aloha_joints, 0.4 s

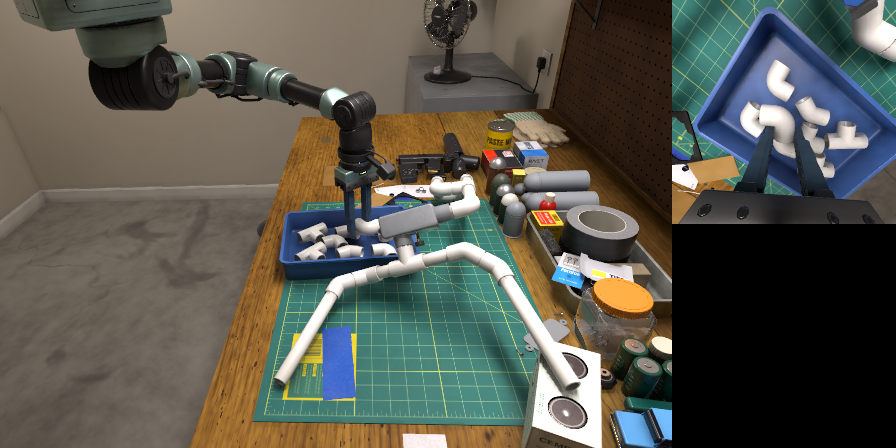R joints -37 78 102 119 107 85 13, 372 -144 57, 0 0 -100, -99 13 0, 27. Torso joints 683. Camera -163 -708 563, 54 64 -54, 74 -67 -5
[-0.640, 1.360, 1.786, 2.075, 1.864, 1.487, 0.233, 0.33, 0.683]

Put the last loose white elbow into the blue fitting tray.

[-0.641, 1.348, 1.810, 2.063, 1.884, 1.468, 0.247, 0.02, 0.683]
